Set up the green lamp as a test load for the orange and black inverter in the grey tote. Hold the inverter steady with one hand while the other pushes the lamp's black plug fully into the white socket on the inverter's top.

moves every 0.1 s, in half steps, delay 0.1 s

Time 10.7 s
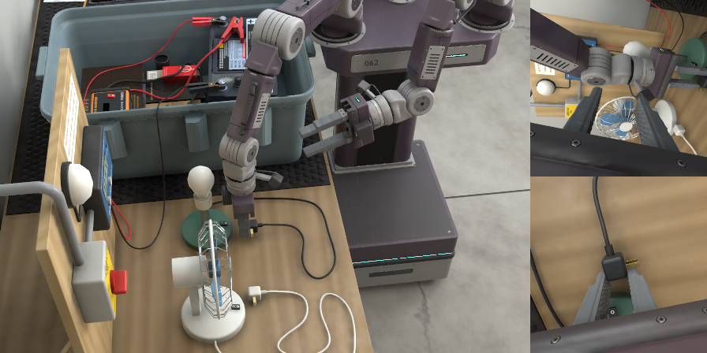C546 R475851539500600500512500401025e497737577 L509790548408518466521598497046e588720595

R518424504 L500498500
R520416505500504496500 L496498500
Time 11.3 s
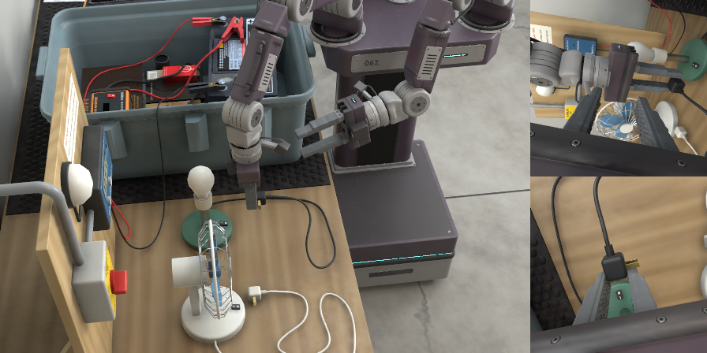C546 R481823539506600499505499400025e502715584 L506790547408518466520598497046e587722596

R521402503501514487500 L470502493
R520406500500516485500 L469502495
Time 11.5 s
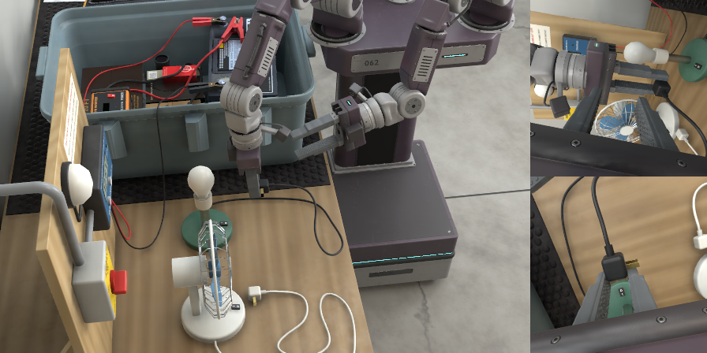C546 R483815540508600499501499400025e503712585 L503790546408518466521598497046e586723596

R518416499500516485500 L472502494
R514428498500516485500 L476500494
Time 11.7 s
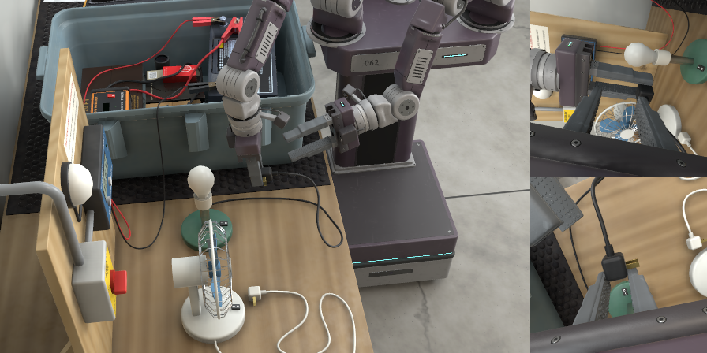C546 R485806539513599498496499400025e504708588 L500791546408518466521598497046e585724596

R512446499500512489500 L482500496
R508462501500508491500 L490500498
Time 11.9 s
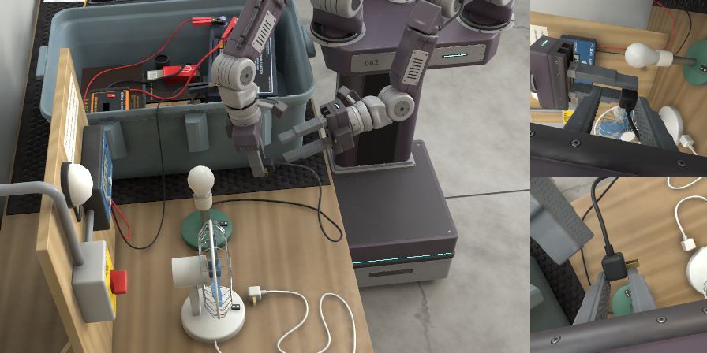C546 R486799539518598498490500400025e504706590 L497791545408518466520598497046e583726596

R504478500500504496500 L496498500
R502490501
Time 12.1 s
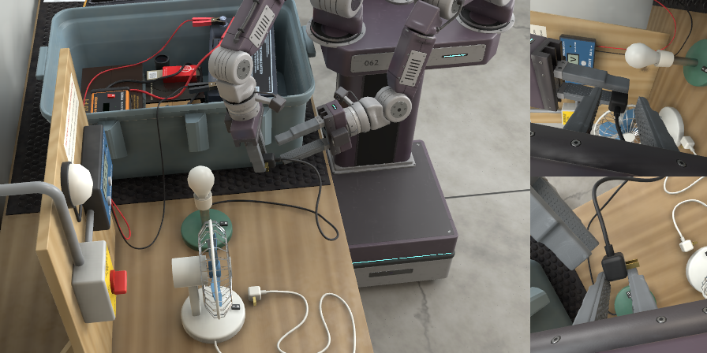C546 R486796539521598497488500401025e504705591 L496791544408518466521598497046e583727596

hold
hold
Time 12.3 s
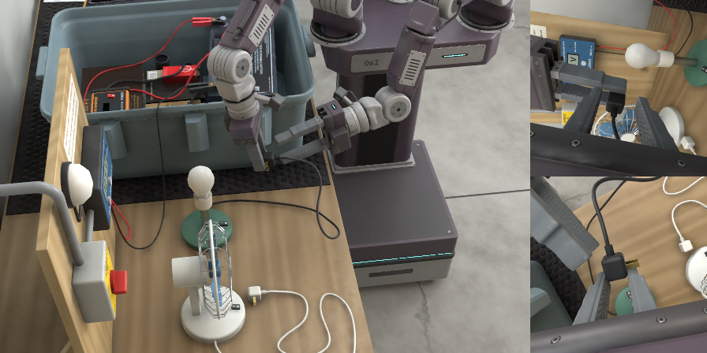C546 R486795539521598497488500401025e504705591 L496791544408518466521598497046e583727597

hold
L495498491
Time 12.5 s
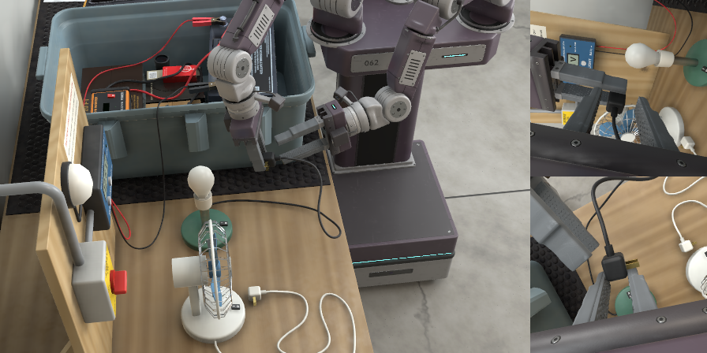C546 R486796539521598497488500401025e504705591 L496791544408518466521598497046e583727597

L490498482
L484498477
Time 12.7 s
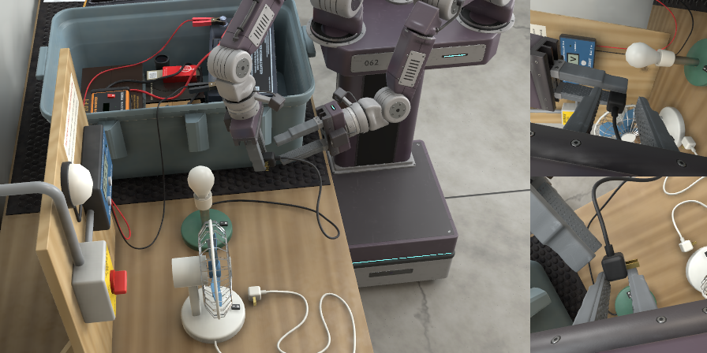C546 R486795539520598497488500401025e504705591 L495791543408518466520598497046e582727596

L483498479
L485498484
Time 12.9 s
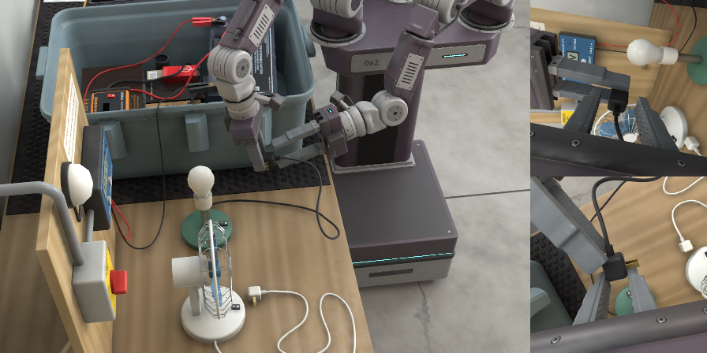C546 R486796539520598497488500401025e504705591 L493791540408518466520598497046e582729596

L490500493
L495500498
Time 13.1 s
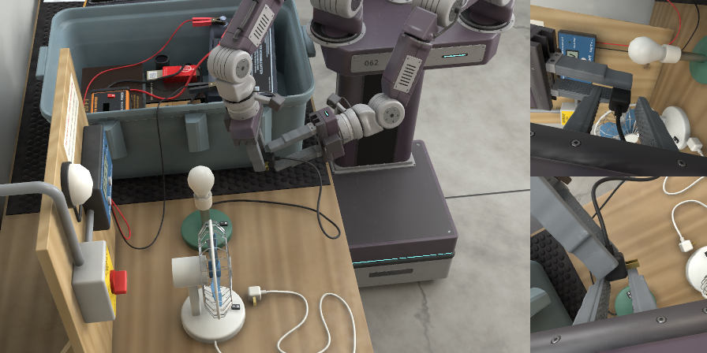C546 R486796539520598497488500401025e504705591 L491791539408518466521598497046e582731595

hold
hold
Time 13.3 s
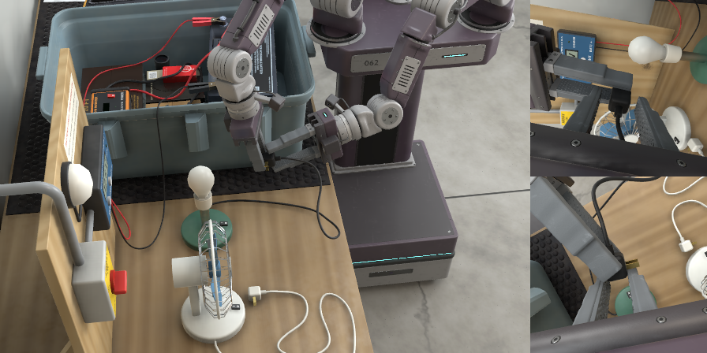C546 R486796539520598497488500401025e504705591 L491791538408518466521598497046e581732595

L503496503498498499460
L503496503500498500460
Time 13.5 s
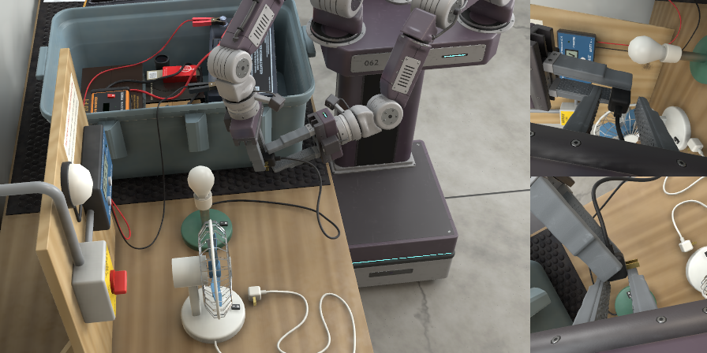C546 R486796539520598497488500401025e504705591 L491791538408519466521598497046e581732595

L501498503500500500460
hold
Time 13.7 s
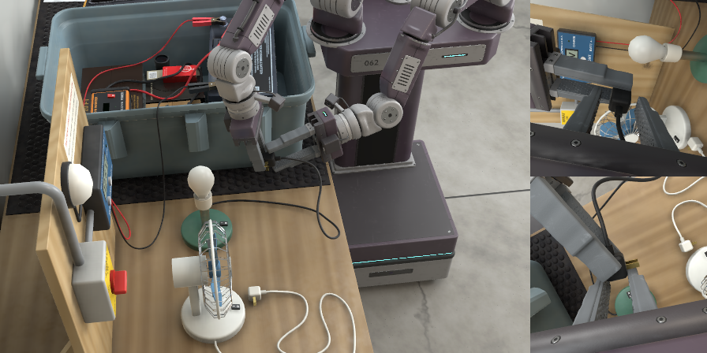C546 R486796539520598497488500401025e504705591 L491791539408519465521598497032e581731596

L501496503500500500475
hold
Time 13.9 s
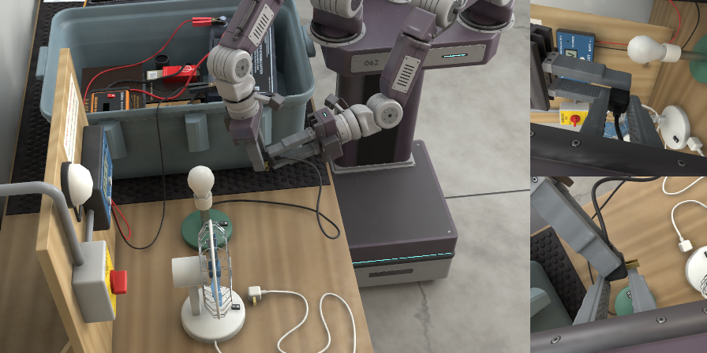C546 R486795539521598497487500401025e504705591 L491792539408519465521598497025e581732596

L501496503
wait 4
R504500502500500500535
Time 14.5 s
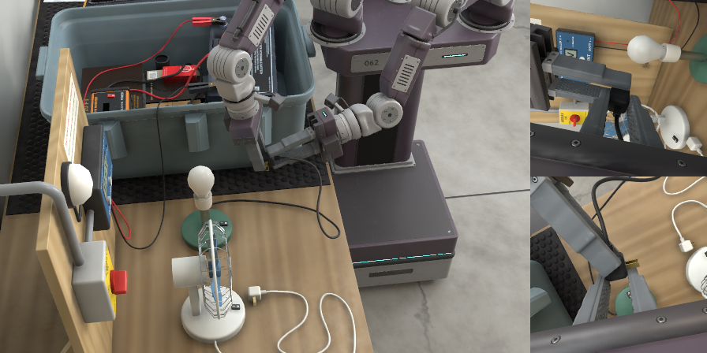C546 R486795539521598497488500401025e504705591 L491792539408519465521598498025e581731596

hold
hold
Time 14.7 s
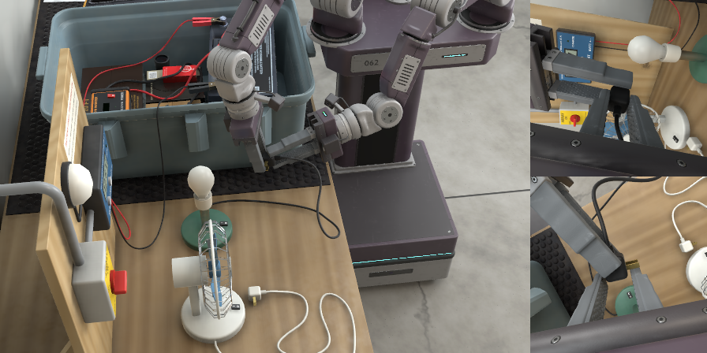C546 R487796539521598498488500401048e504705591 L491791539408519465521598498025e581731596

hold
R493490506500502500500
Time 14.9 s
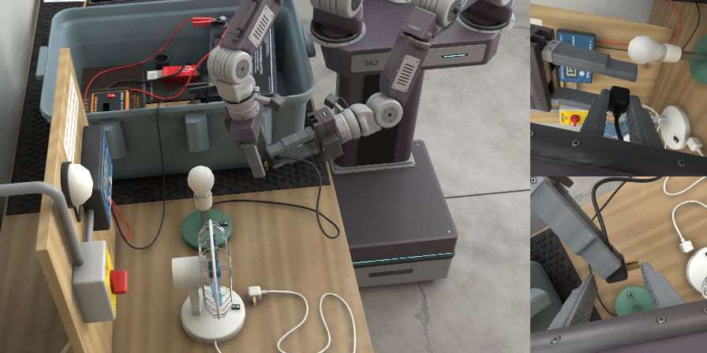C546 R487796539521598498488500401060e504705591 L491791539408519465521598498025e581731596

R479478508
R465468515500506500460 L500496504502500501500
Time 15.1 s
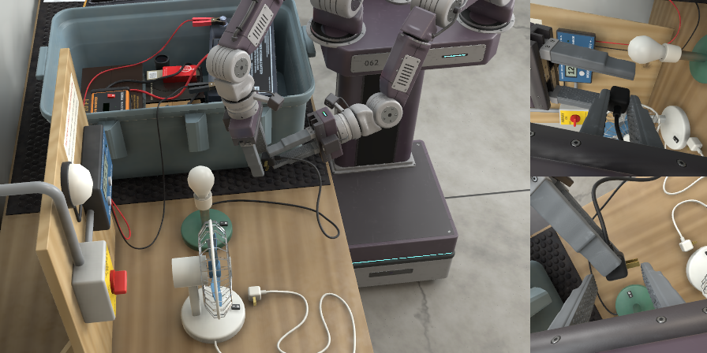C546 R486795539521598498487500401060e503705591 L491791539408519465521598498025e581731596

R454464523500510500500 L499494506504500502500
R451464535501516498500 L497492512510498502500
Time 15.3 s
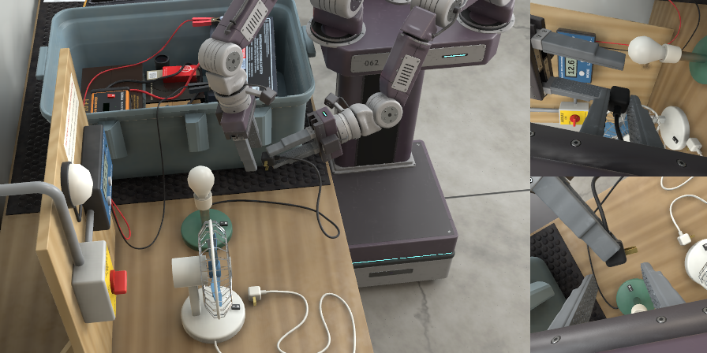C546 R481791541521598497485500401059e502705592 L491791539408519465521598499025e581731596

R449466545502524496500 L492488518517496501500
R448470556503530497500 L488484526523494502500
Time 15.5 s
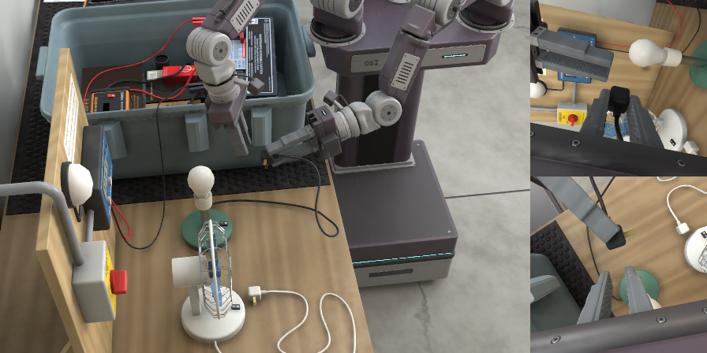C546 R476788544522598496478501402020e500704595 L490791540408520465520598503025e581730596

R449474560503534497500 L486482531530492502500
R450478563504536495500 L484480535533492504500
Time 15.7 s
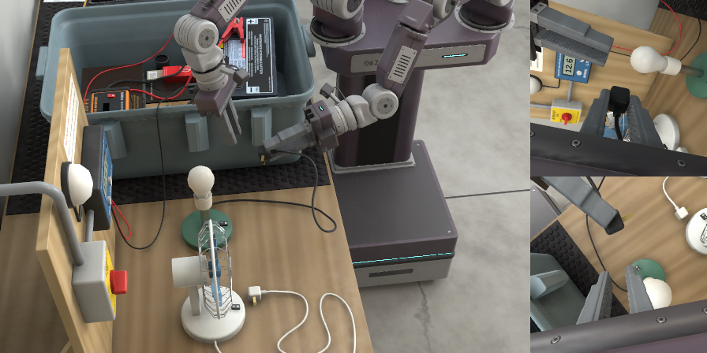C546 R470785550522597494467502406020e497702598 L489789543409523465519597513025e580728598

R449478565504538495500 L482480536535492505500
R449478565504538495500 L482480536535492505500
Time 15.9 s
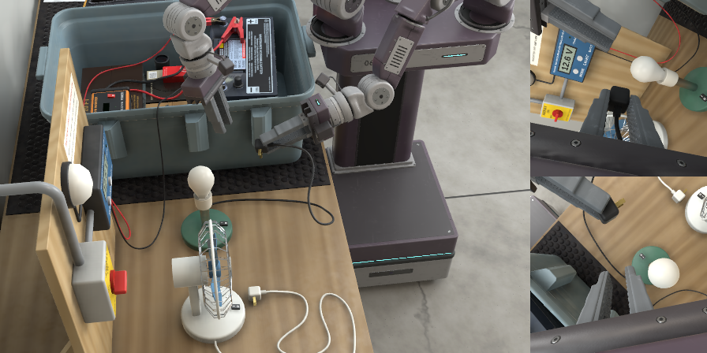C546 R465783556524597492455504411020e495701603 L487787546410526465517595526025e579724601

R451480565504538495500 L482480536536492503500
R454482567505536498500 L481478537536492503500
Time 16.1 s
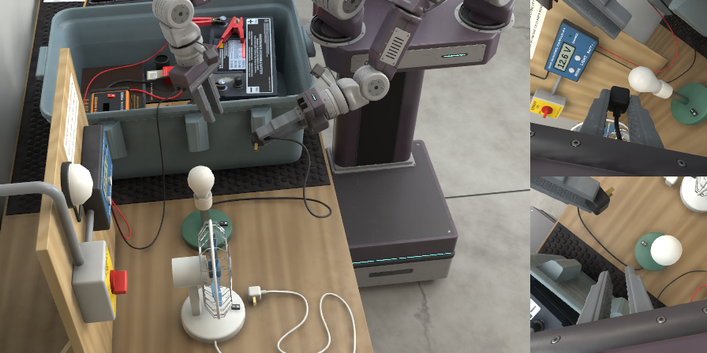C546 R459781563524597490443506418020e493700607 L485785550410529466515591538025e579721603

R458488569505536498500 L483478538538492504500
R464494569504536495500 L483478538537492506500
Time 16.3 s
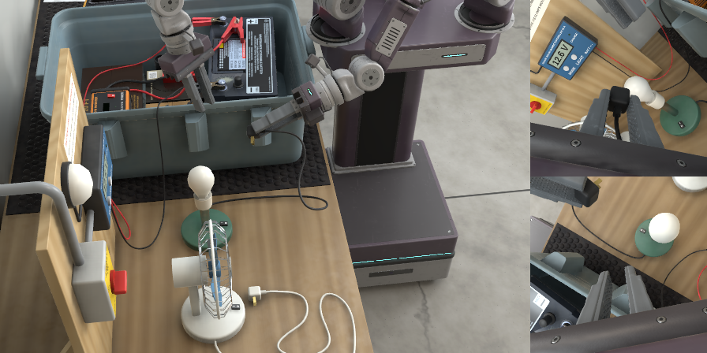C546 R454779570524596489433508427020e491699610 L482784553411532468513585551025e578718606

R471500570504538495500 L482478536535492505500
R472506571504538495500 L482478536535492505500
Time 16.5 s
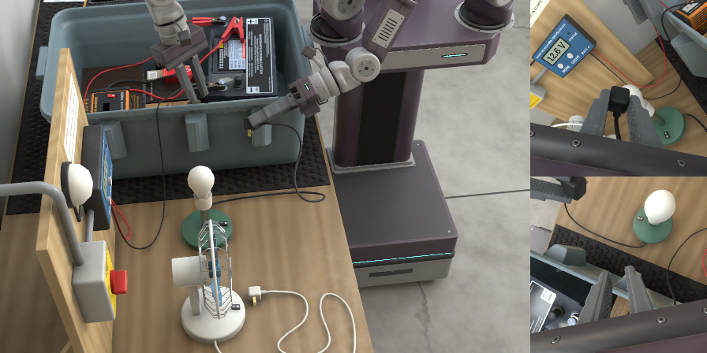C546 R451779577524596486424510436020e489698614 L480781557411535469509578562025e578716608

R476508573506536496500 L484478536536492503500
R478510573506536496500 L483478538538492504500
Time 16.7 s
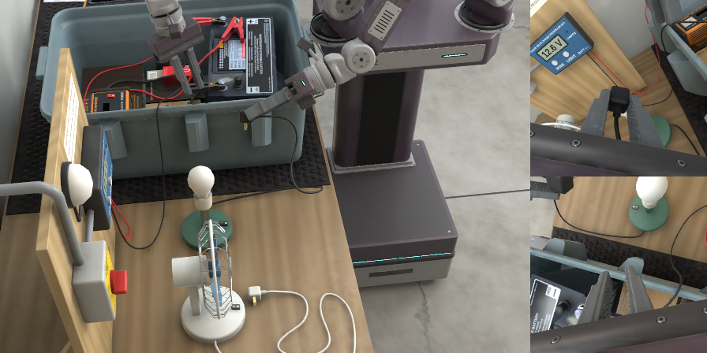C546 R447780585524596484416513448020e488698618 L478779561412537471506569572025e577714610

R479510572503536497500 L481480537538492504500
R478514573503536497500 L481480537535492505500
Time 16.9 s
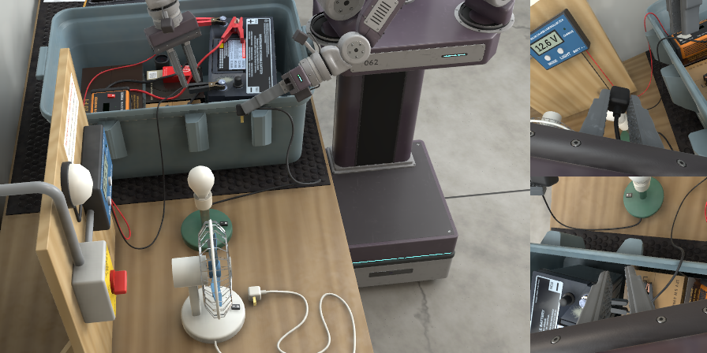C546 R445781592523596483410515460020e488697622 L476777565412540474503559581025e577712612

R478518573504536495500 L484478536535492505500
R480526574504534495500 L484478536537492506500
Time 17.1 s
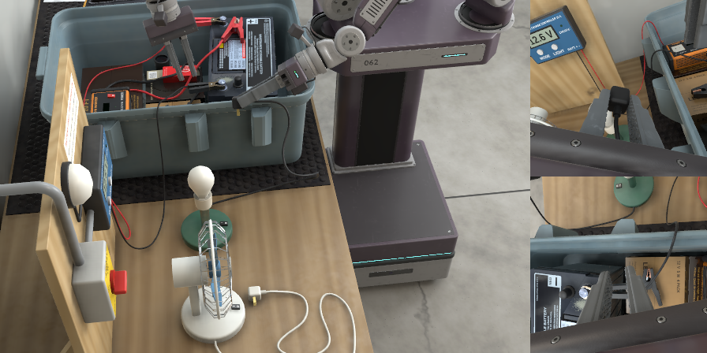C546 R443783600522596481405517472020e487697626 L474775568412542477500549587025e577711614

R481534577505532498500 L482478536538492504500
R484540574505528498500 L481480537538492504500
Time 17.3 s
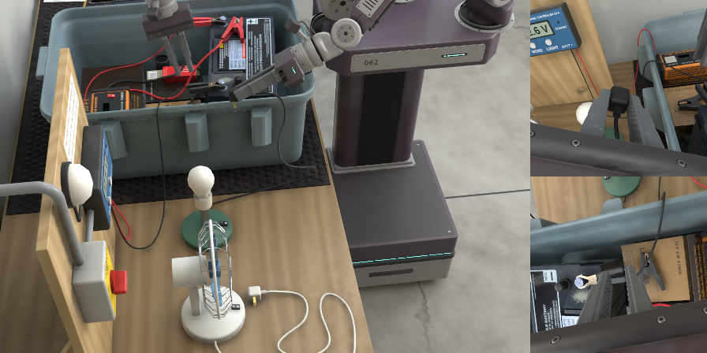C546 R440786607522595479403519484020e485698630 L472773572412543480496536593025e577710616

R487542567503522497500 L484478536535492505500
R489538554503518499500 L485480533533492504500
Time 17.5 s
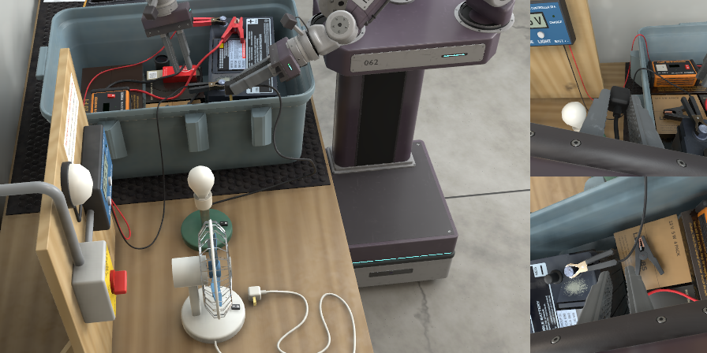C546 R438790615521595478402520494020e483699633 L470771576412545483493524597025e577709617

R493528541503512499500 L486482531531494503500
R497516525502508501500 L488486526527494503500
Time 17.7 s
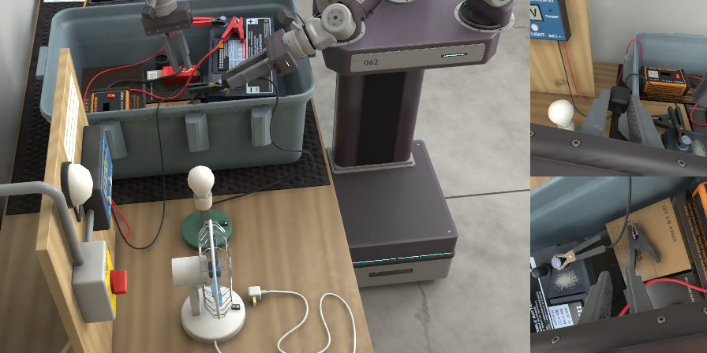C546 R437794620520595477402520500020e481700636 L468769579412545486490512599025e576708618

L493488516518496504500
R501500503 L498492510512498503500
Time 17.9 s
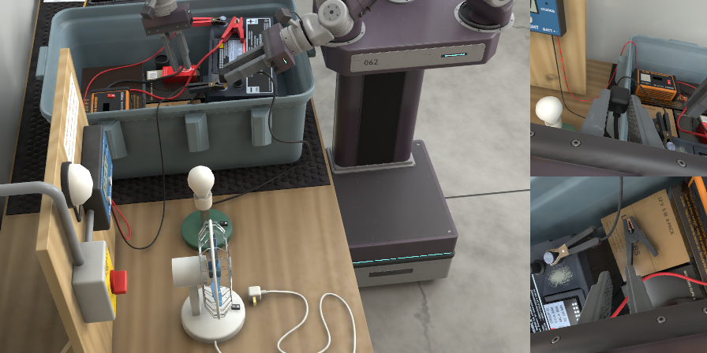C546 R437796623520595477402521502020e480701638 L467768582412546488488504599025e576708619

hold
hold
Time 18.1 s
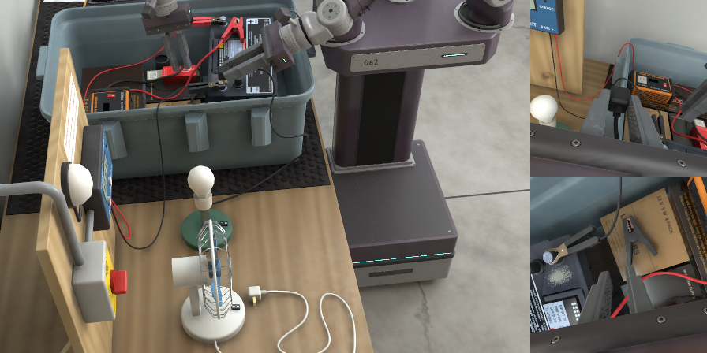C546 R437796623519595477402520502020e481701638 L466767583411545489488500599025e576708619

R503498499
hold
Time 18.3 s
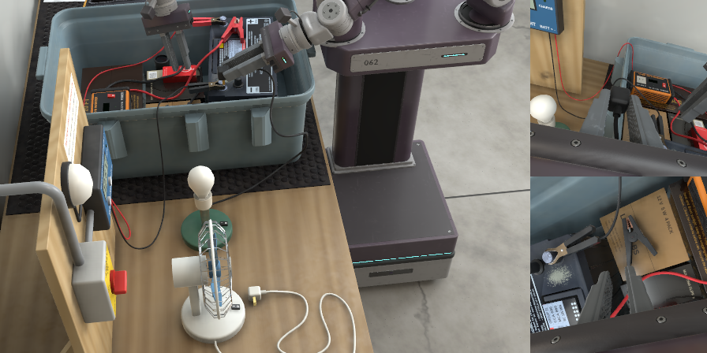C546 R437796623519596477402520502020e480701638 L466767583411545489488500599025e576708619

hold
hold
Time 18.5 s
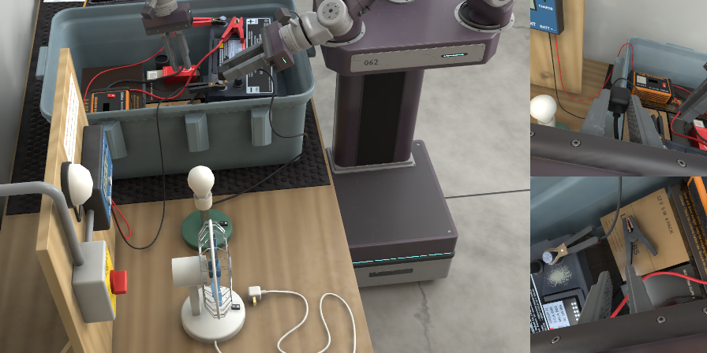C546 R437796623519596478402520502020e481701638 L466767583411545489488500599025e576708619

hold
R502500496 L503500499
hold
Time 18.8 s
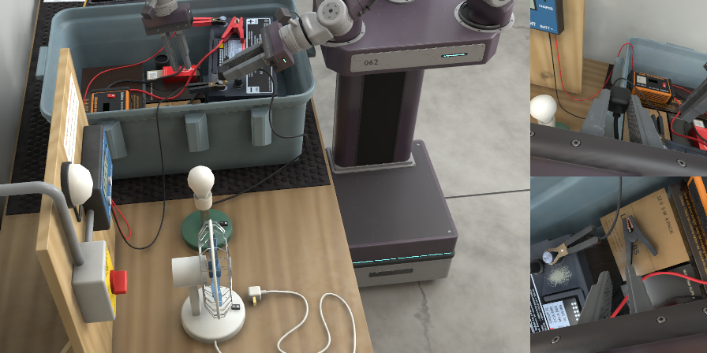C546 R437796623519596478402520502020e481701638 L466767583411545489488500599025e576708619

R503498499
hold
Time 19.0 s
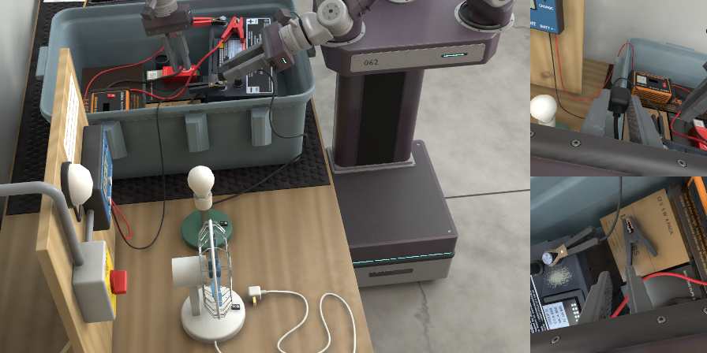C546 R437796622519596478402520502020e480701638 L466768583411545489488500599025e576708619

hold
R508522497500500500480
R513548491
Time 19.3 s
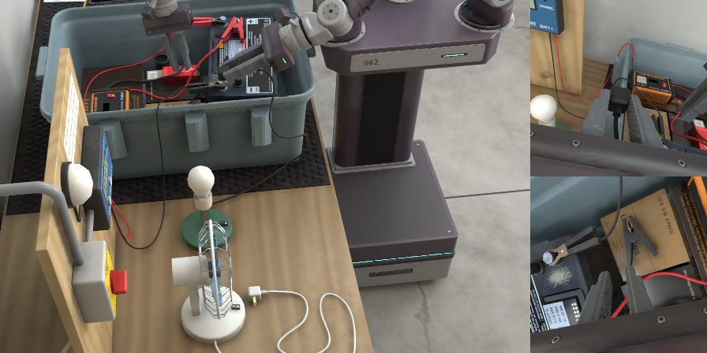C546 R437796623519596478402520502020e481701638 L466767583411545489488500599025e576708619

R519570487
R519578487
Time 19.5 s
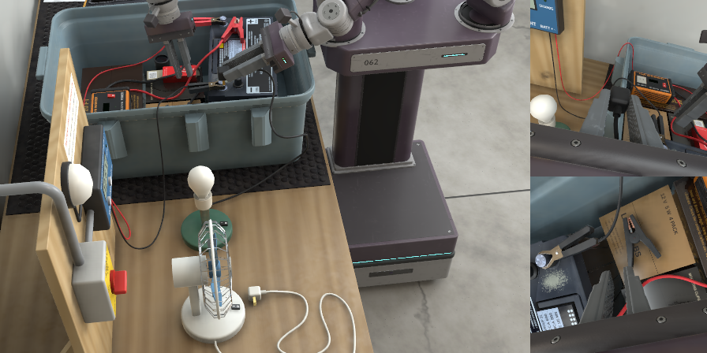C546 R438803621519595477402520502000e479702638 L466767583411545489488500599025e576708619

R521580488
R521576488
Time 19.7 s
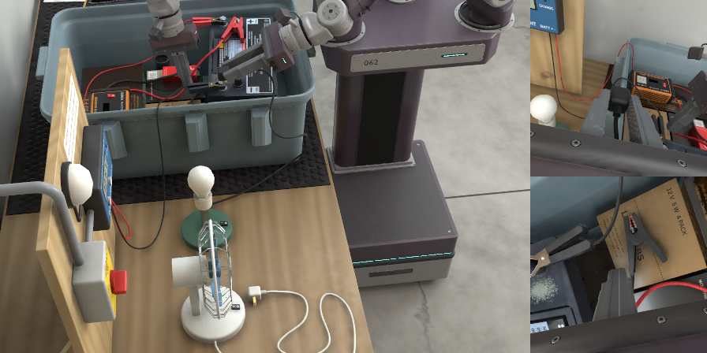C546 R440811620520595478402521502000e477705637 L466768583411545489488500599025e576708619

R517566488
R509552489
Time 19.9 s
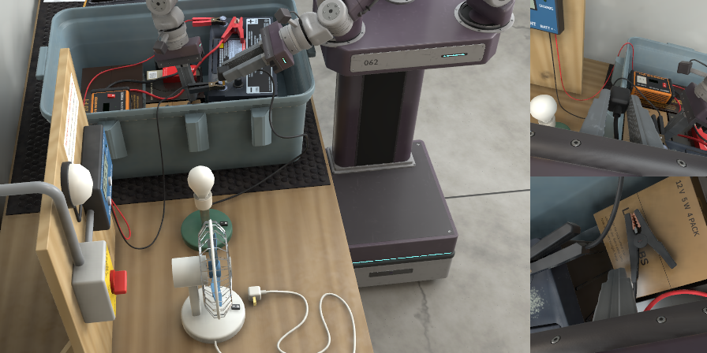C546 R442820619520595478402521502000e475708636 L466767583411545489488500599025e576708619

R498536490
R488522492
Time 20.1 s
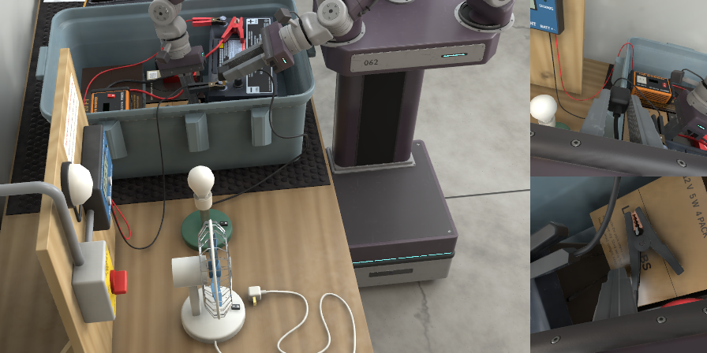C546 R443825618520595478402521502000e473711635 L466767583411545489488500599025e576708619

R476510494
R472502494
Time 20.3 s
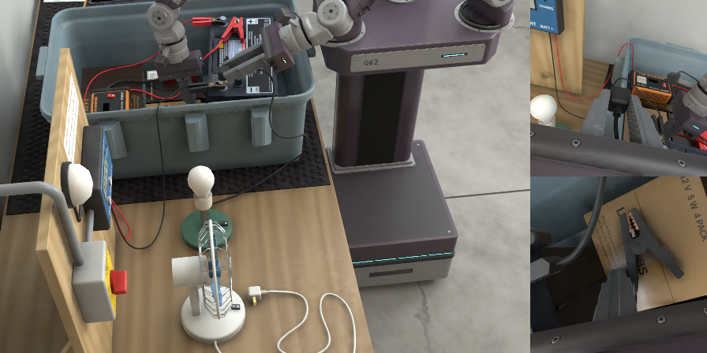C546 R441827617520595478402521502000e471714635 L466767583411545489488500599025e576708619

R473500497
R481498498
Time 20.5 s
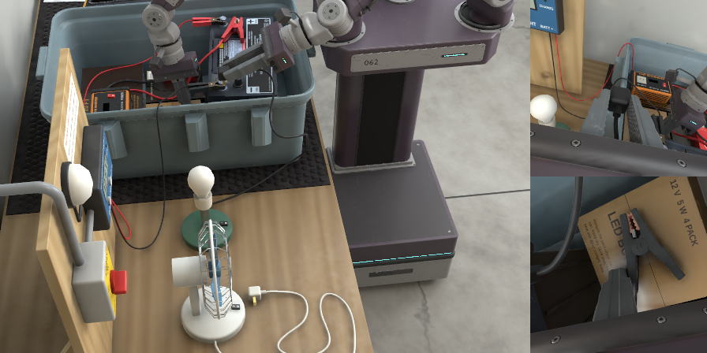C546 R438827616520595478402521502000e470716634 L466767583411545489488500599025e576708619

R490498498
R498498499500500500500
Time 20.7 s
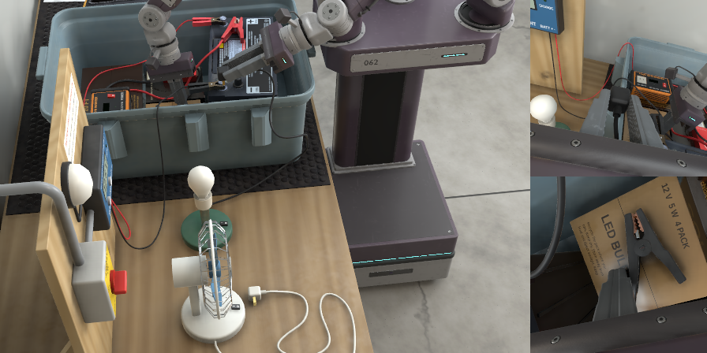C546 R436827616520595478402521502000e469717634 L466768582411545489488500599025e576708619

hold
hold
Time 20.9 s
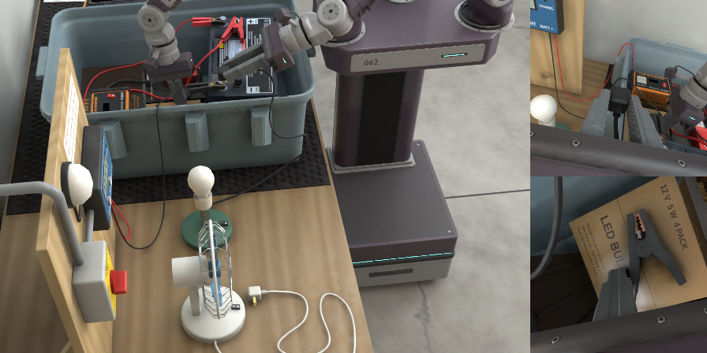C546 R436827616520595478402521502000e469718634 L466767583411545489488500599025e576708619

R500478504
R500458509
